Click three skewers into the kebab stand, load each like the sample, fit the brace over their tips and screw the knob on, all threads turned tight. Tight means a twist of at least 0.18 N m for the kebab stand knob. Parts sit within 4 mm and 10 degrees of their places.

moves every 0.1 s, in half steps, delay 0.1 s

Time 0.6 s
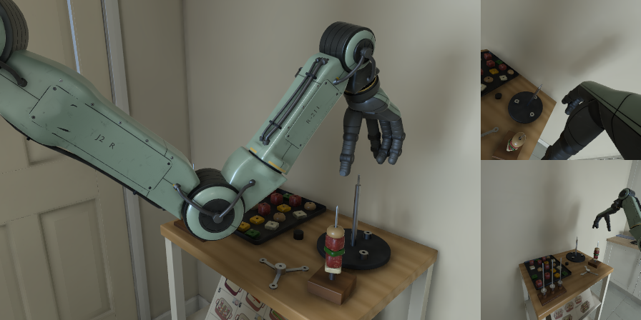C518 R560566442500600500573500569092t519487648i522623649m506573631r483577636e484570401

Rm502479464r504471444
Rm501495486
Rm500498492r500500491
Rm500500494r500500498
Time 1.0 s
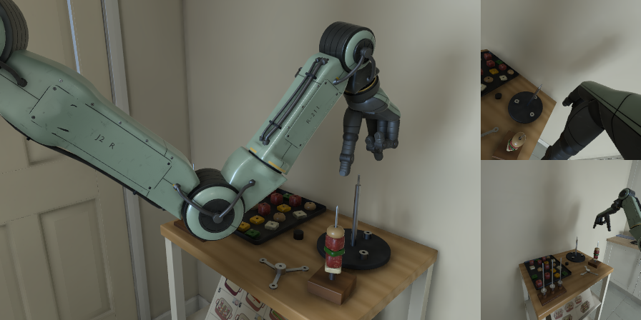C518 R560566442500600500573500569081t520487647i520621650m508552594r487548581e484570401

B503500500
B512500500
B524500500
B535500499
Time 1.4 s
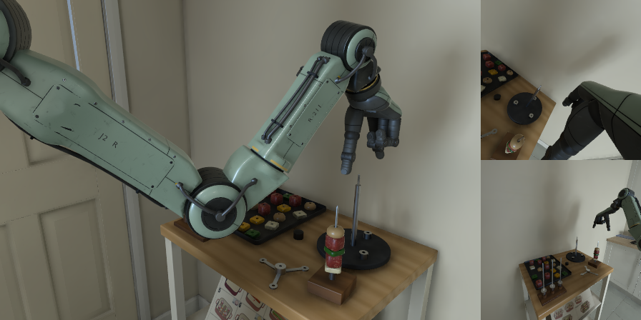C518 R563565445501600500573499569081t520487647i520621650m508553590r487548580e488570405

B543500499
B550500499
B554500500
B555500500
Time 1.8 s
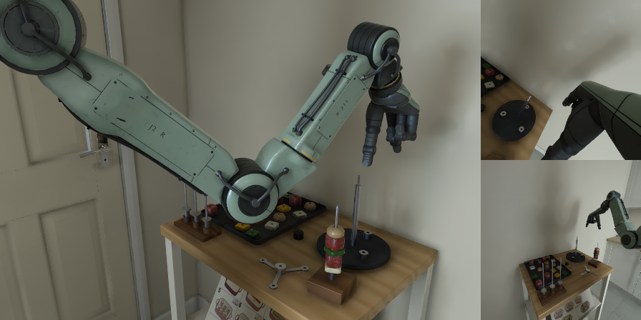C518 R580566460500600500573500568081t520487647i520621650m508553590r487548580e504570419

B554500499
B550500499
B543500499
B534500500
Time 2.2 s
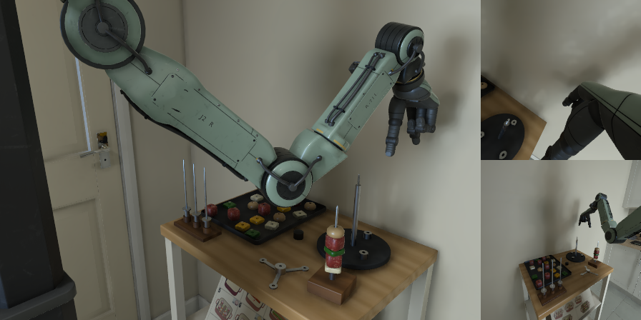C518 R597566475500600500573500568081t520487647i520621650m508553590r487548580e520570434

B524500500
B512500500
hold
hold
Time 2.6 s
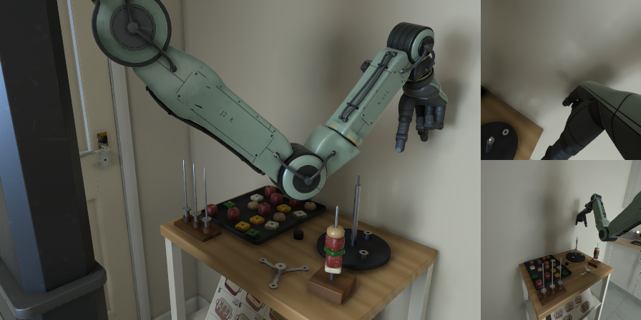C518 R602566480500600500573500568081t520487647i520621650m508553590r487548580e525570439

hold
hold
hold
hold
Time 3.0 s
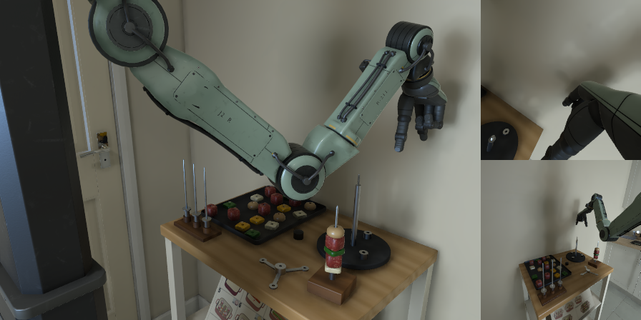C518 R601566479500600500573500568081t520487647i520621650m508553590r487548580e525570439

hold
hold
R500494500
R500480500e500482500
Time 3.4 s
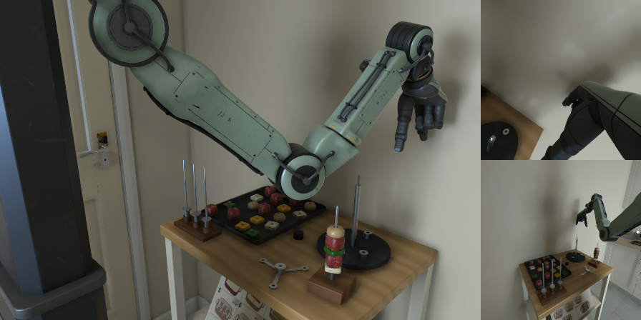C518 R601565479500600500573500568081t520487647i520621650m508553590r487548580e525570439

R500466500e500464500
R500458500e500458500
R498462500e498462500
R500474500e498472500
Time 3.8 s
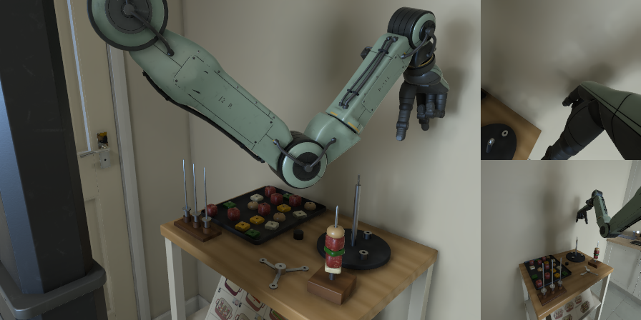C518 R601557479500600500573500568081t520487647i520621650m508553590r487548580e525561439

hold
hold
hold
hold
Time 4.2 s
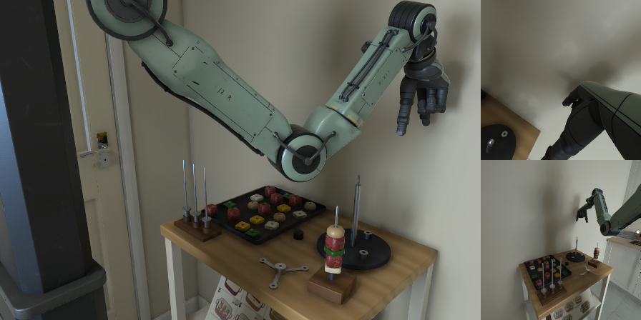C518 R601556479500600500573500568081t520487647i520621650m508553590r487548580e525560439

R498498500
R491502502t500503501i500498500
R476512506501496502500t500506501i500495500
R460524513505492505500t500509501i500492500
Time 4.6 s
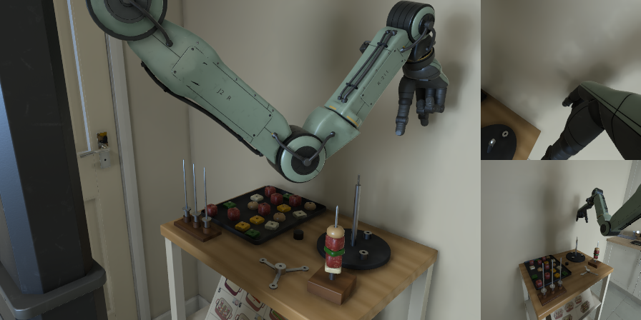C518 R599557480499600500572500569075t520490648i520615651m508553590r487548580e523562439

R442532517507490506500t500510501i500495499
R430538518508490508500t500510500
R425540519508490510500t500511500i500496499
R427542519508488510500t500510499i500493499
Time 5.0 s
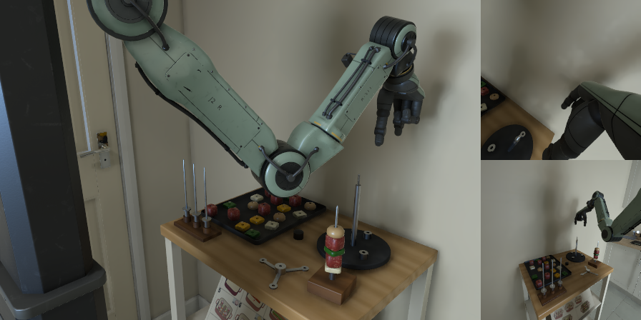C518 R584565484494600506567500574059t520503649i520609650m508553590r487548580e514570437

R427542519508488510500t500510500i500490500
R427542519506488510500t500510500i500490500
R427540521506488510500t500511500i500489500
R427540521508488510500t500510500i500489500
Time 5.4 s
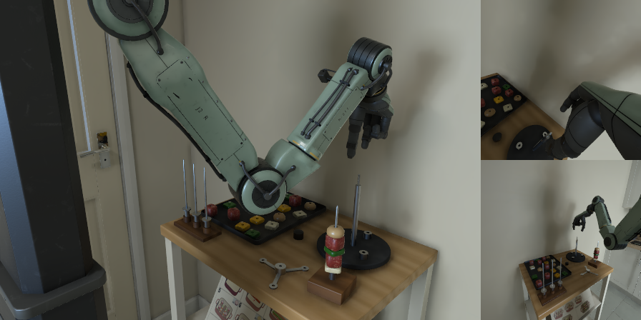C518 R567574489487599510560500580040t520515649i520596650m508553590r487548580e502578435

R427540521508488510500t500509500i500489500
R427542519505488512500t500509500i500489500
R427542519505488512500t500509500i500489500
R427542521506488510500t500510500i501489500
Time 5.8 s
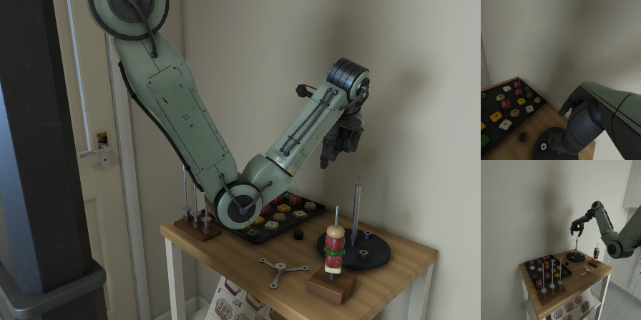C518 R551584493478597513552500585022t520527649i520583650m508552590r487548580e490584433

R427540521506488510500t500510500i500494500
R427540521505486512500t500501499i500497499
R427542519505488512500t501511497i502487496m500500498r500500498
R429542520506488510500t500501500i500499500m501500500r500500499
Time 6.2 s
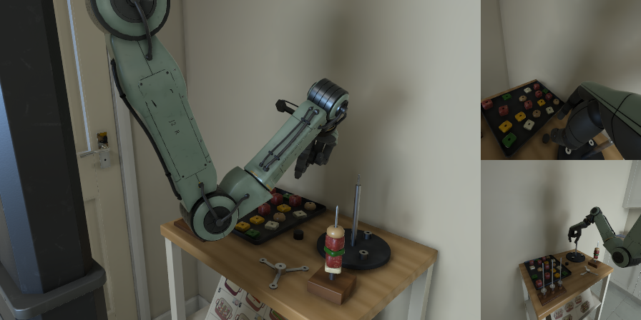C518 R534593498470594514544500590010t520535648i521574649m508553589r487548580e478589430

R427542521506488510500t500502501m500500501
R427542521505488512500t499499501i499502501m500500501
R427542519503488511500t501514496i502486496m500500497r500501498
R427542519503488511500t500501500i500501500m500500499r500500501
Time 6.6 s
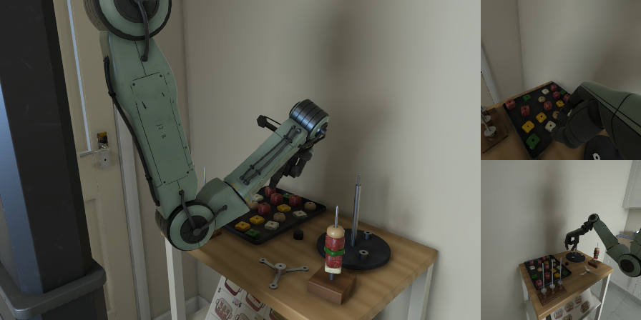C518 R517602503461591514535500594003t520540648i522570649m508553589r487548579e467591426

R427542519505488512500m500500501
R429544520505488512500
R429544520503490511500
R430542518503490511500
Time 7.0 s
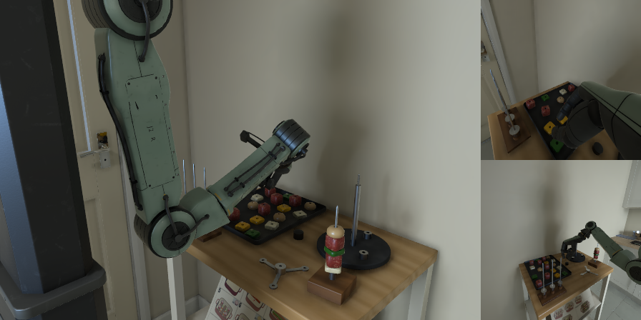C518 R500612507453587513526500596007t520538648i521574650m508553590r487548580e458592422

R434540517504490509500t500499500
R445536515502492507500
R460532511501496504500
R476522506501500502500
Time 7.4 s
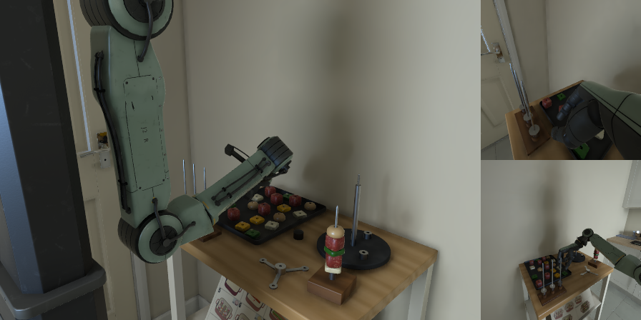C518 R488620510447584511520500598007t520537648i521575650m508553590r487548580e453592418

R487510501
R498502500
hold
hold
hold
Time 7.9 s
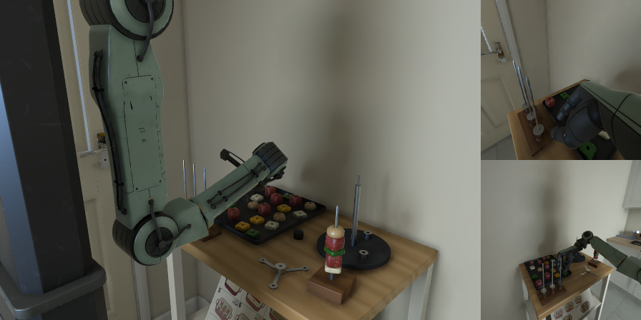C518 R486621511447584511521500598007t520537648i521575650m508553590r487548580e452592417

R481510502
R461520501
R454522501
R456520504
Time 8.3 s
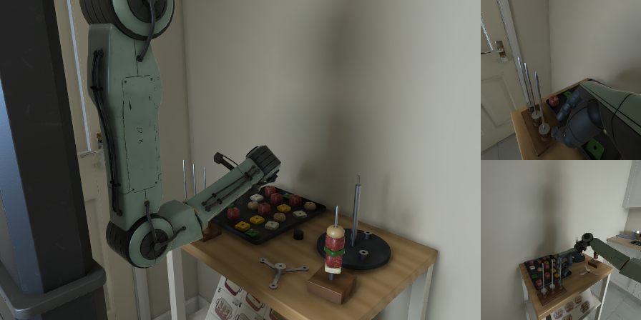C518 R480624511447584511521500598007t520537648i521575650m508553590r487548580e448592414

R462518505
R472512505
R485506502
hold
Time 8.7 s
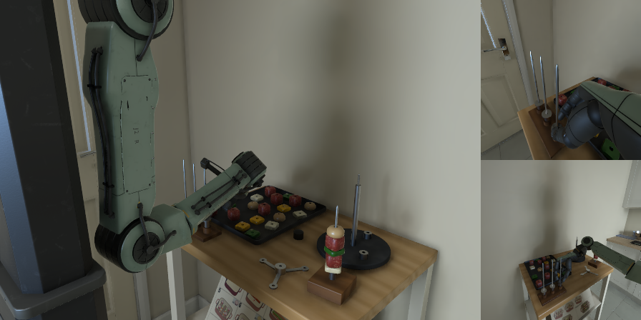C518 R473627512447584511521500598007t520537648i521575650m508553590r487548580e446592410

R500500500
hold
Rt500501500
Rt500504500i500497500
hold
Rt500504500i500497500
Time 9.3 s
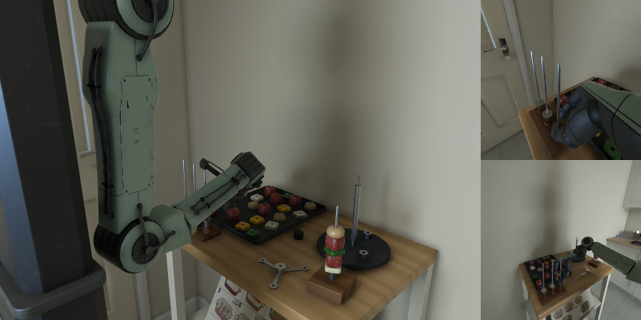C518 R473627512447584511521500598005t520539648i521573650m508553590r487548580e446592410

Rt500504500i501496500
hold
Rt499504500i500496500
Rt500504500i500497500
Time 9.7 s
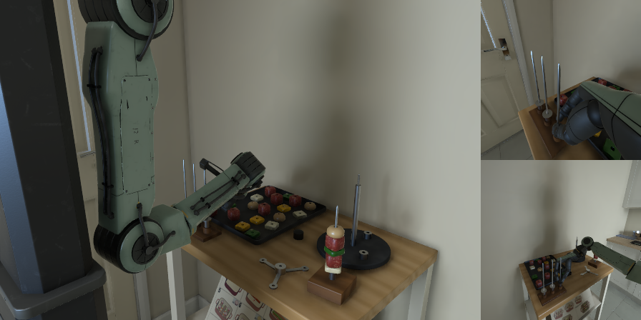C518 R473627512447584511521500598000t520544649i522569650m508553590r487548580e446592410

Rt500504500i500496500
Rt500499500i500496500
Rt500502499i500498499m500500499r500500499
Rt501507498i501495498m500500496r500500497
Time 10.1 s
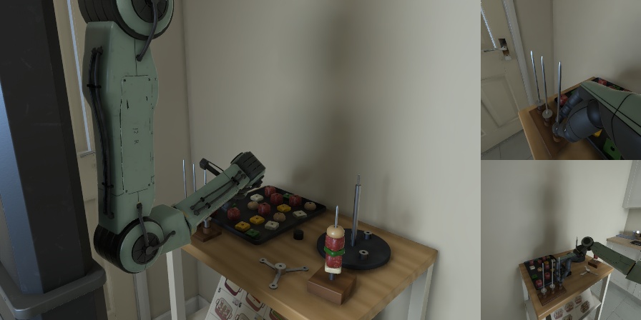C518 R473627512447584511521500598000t519545649i522566650m508553590r487548580e446592410

Rt501509497r500500496
Ri501494498m500500496
Rm500500496r500500496
Rm500500496
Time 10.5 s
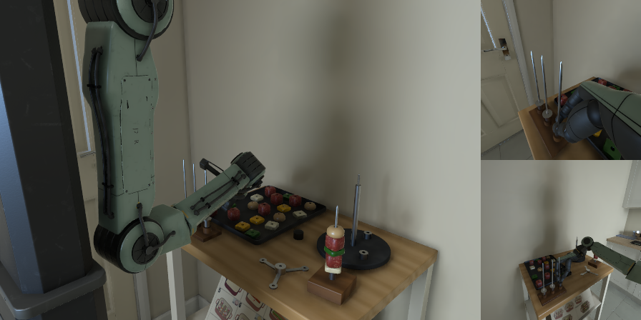C518 R473627512447584511521500598000t520547648i522566650m508553585r487548576e446592410

Rm500500496r500500497
R500498500m500500496r500501497
R500490500
R500480500m500500496r500501497
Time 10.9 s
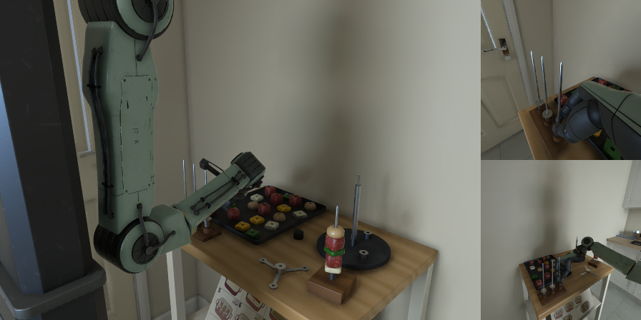C518 R473627512447584511521500598000t519547648i522566650m508553580r487549572e446592410

R500474500
R500474500m500501497r500501497
R500476500
R502476500
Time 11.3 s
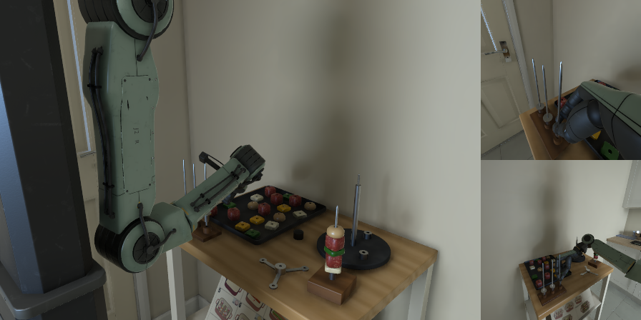C518 R473622512447584511521500598000t519547648i522566650m508554577r487550569e447592411

R511478499r499502499
R521480497501500502500
R546476497501504502500
R570468499500506502500
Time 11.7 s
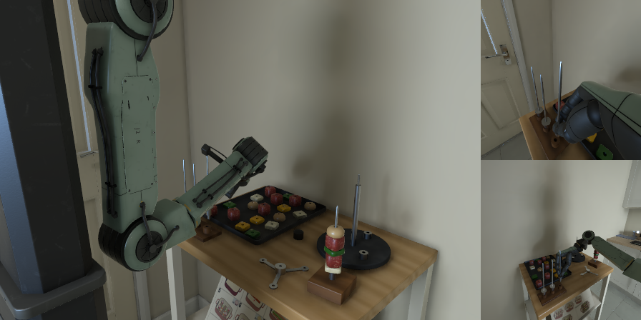C518 R477617511446584512521500598000t519547648i522566650m508554576r486552567e449592414

R587466497500508502500
R600468496500508502500
R604468495500508500500
R604468495498510500500
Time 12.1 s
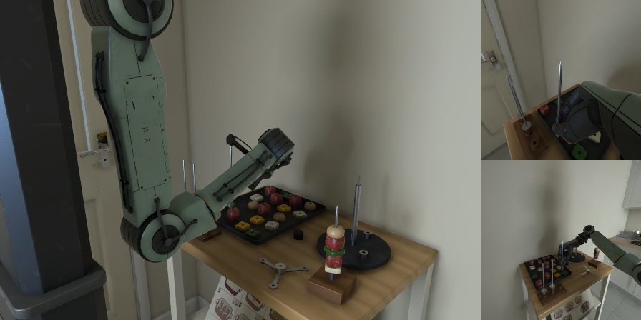C518 R497609511446583516528499596000t519547648i522566650m508554576r486552567e460592423

R604468497498510500500
R603470499499510498500
R604472497499512496500
R604472497499512496500
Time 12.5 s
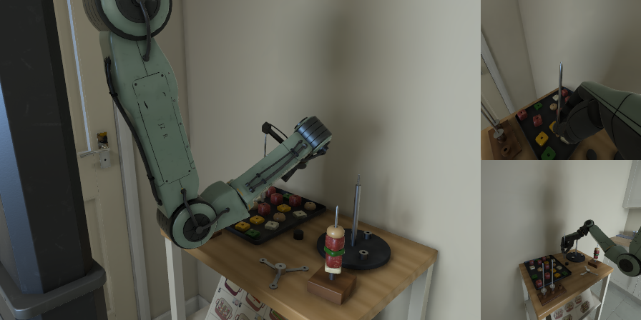C518 R520603510448583520535500594000t519547648i522566650m508554576r486552567e476589431

R604472497499510496500
R604472497497510495500
R603474499497512495500
R603476499499512496500
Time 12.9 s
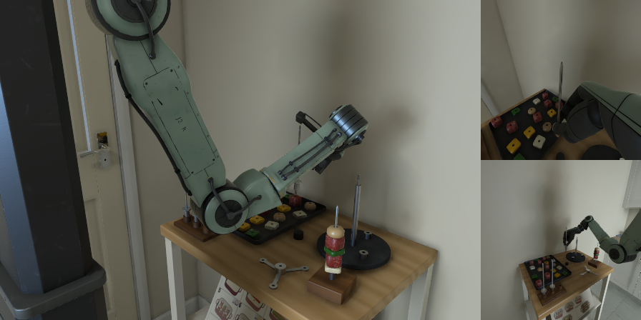C518 R544597510452584523543500590000t519547648i522566650m508554576r486552567e492583435

R604480495499512496500
R605486491499512496500
R604500487499510498500
R601516482499510498500
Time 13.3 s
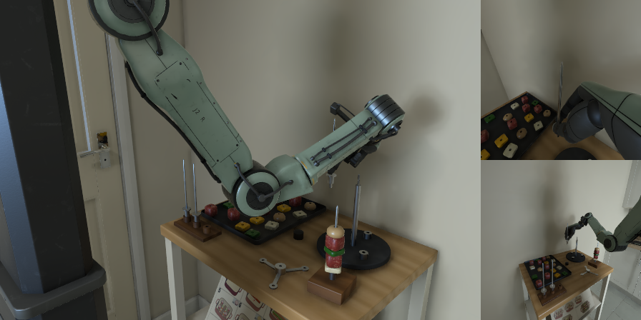C518 R567593508455585526550500587000t519547648i522566650m508554576r486552567e508574438

R583542473500508498500
R560568465502504500500
R538582464503500503500
R525584465
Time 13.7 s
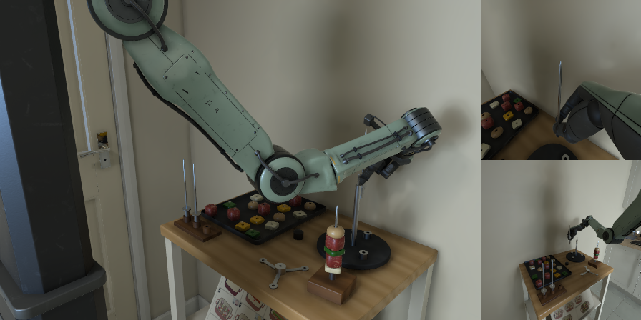C518 R584604502454584528553500585000t519547648i522566650m508554576r486552567e517569435

R513570474502500500500
R505548489
R501524496
R500508498499500498500
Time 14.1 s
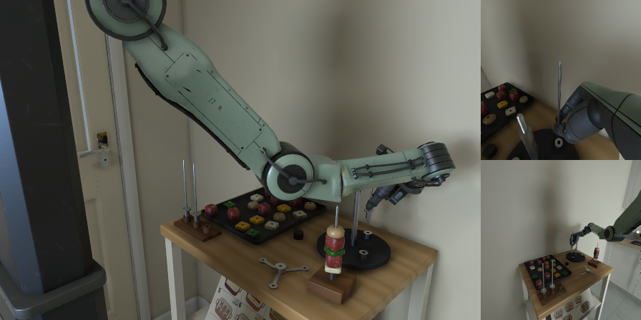C518 R587618497453583529552500585000t519547648i522566650m508554576r486552567e518568433

hold
hold
hold
R500510498
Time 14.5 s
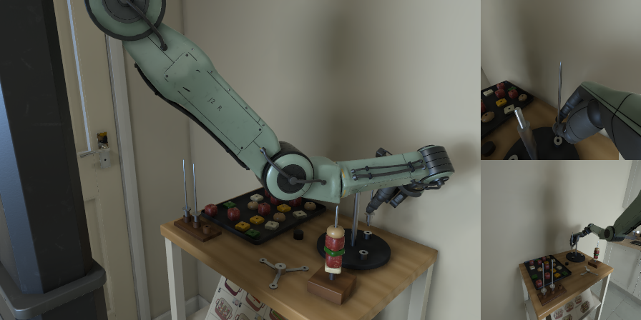C518 R587618497453584529552500585000t519547648i522566650m508554576r486552567e518568433

R501518496
R501518496
R500514498
R500510500
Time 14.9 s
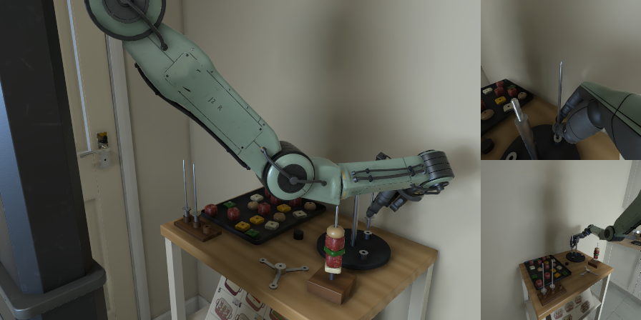C518 R587622497453584529552500585000t519547648i522566650m508554576r486552567e519567433

R500508500
R500506500
R500506500t502506499i501493498
R500506500
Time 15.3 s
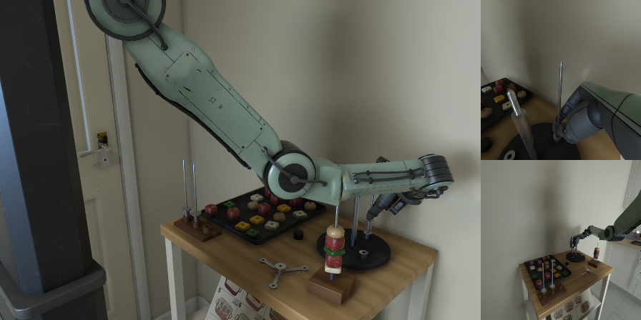C518 R587623497453584529552500585000t519547648i522566650m508554576r486552567e519567433

R498504500
R498502500
hold
hold
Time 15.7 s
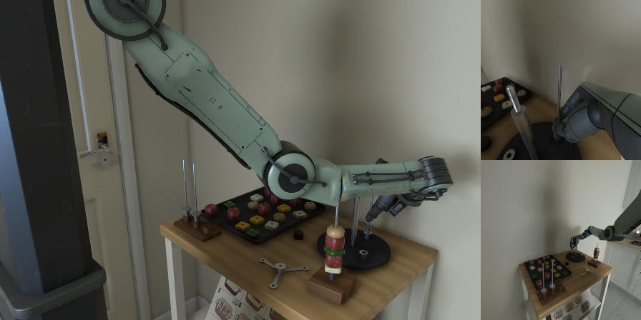C518 R587624496453584529552500585000t520546649i522566650m508554576r486552567e519567433

R500506500
R498514500
R498516500
R498516500
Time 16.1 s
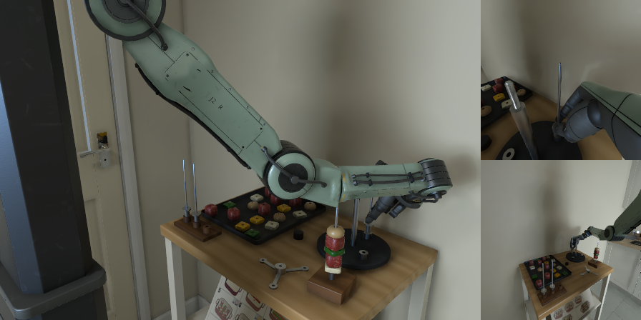C518 R587626496453584529552500585000t520546649i522566650m508554576r486552567e519567433

R498520500
R498524500
R498528500t498506498
R498532501
